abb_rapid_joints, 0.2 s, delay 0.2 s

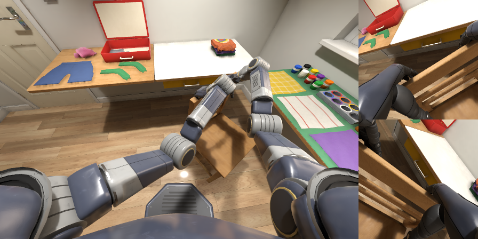R joints 19 67 -11 31 37 -76 -53, 698 -291 805, -4 -4 -100, 79 61 -5, 96, tips 15 -12 123, 21 107 124, 4 106 126, -13 107 122, -28 107 101. L joints -50 65 19 36 132 81 -103, 599 -155 819, 7 -17 -98, -81 -58 5, 96, tips 15 12 123, 21 -104 125, 4 -107 125, -12 -107 121, -27 -104 102. Torso joints 477. Base. Head 0 54. Camera 109 -1 1328, 58 0 -82, 0 -100 0
T_ROB_R: MoveAbsJ [18.8,67.0,-11.0,31.2,36.5,-75.8,-52.8], vmax, fine, tool0;
T_ROB_R: g_MoveTo 96.0;
T_ROB_R: Set_thumb [15.1,-12.3,123.0];
T_ROB_R: Set_index [21.4,106.6,123.9];
T_ROB_R: Set_middle [4.0,106.0,125.6];
T_ROB_R: Set_ring [-12.8,106.6,121.8];
T_ROB_R: Set_little [-27.8,106.7,100.6];
T_ROB_L: MoveAbsJ [-49.6,65.4,19.0,36.4,131.8,81.2,-102.6], vmax, fine, tool0;
T_ROB_L: g_MoveTo 96.0;
T_ROB_L: Set_thumb [15.4,12.0,123.1];
T_ROB_L: Set_index [21.0,-104.3,124.7];
T_ROB_L: Set_middle [3.7,-106.8,125.3];
T_ROB_L: Set_ring [-12.5,-107.0,121.2];
T_ROB_L: Set_little [-27.3,-104.3,102.2];
Set_torso [477.3];
Set_base [0.0,0.0,0.0];
Set_head [0.1,54.4];

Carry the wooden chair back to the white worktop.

T_ROB_R: MoveAbsJ [16.8,72.7,-10.3,25.3,36.7,-74.9,-51.9], vmax, fine, tool0;
T_ROB_R: Set_thumb [15.3,-11.7,122.9];
T_ROB_R: Set_index [20.9,104.7,124.5];
T_ROB_R: Set_middle [4.1,106.2,125.6];
T_ROB_R: Set_ring [-12.7,106.3,121.7];
T_ROB_R: Set_little [-28.8,105.6,101.7];
T_ROB_L: MoveAbsJ [-48.2,67.6,19.2,36.4,131.1,82.5,-104.8], vmax, fine, tool0;
T_ROB_L: Set_thumb [15.2,11.5,123.5];
T_ROB_L: Set_index [21.1,-105.6,124.4];
T_ROB_L: Set_middle [4.0,-107.4,125.6];
T_ROB_L: Set_ring [-12.4,-107.2,121.2];
T_ROB_L: Set_little [-27.8,-104.9,102.2];
Set_base [-0.2,0.0,-0.1];
Set_head [0.2,54.4];
